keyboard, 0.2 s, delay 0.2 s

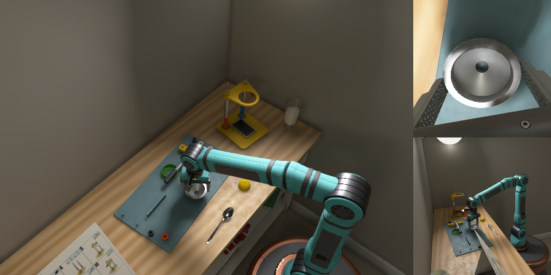R -50 1287 781, 0 100 0, -100 0 7, 93. Base. Camera 1347, 0 77 64, 100 0 0

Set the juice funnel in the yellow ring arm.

> d10 r29 w21 e2 l1 x13
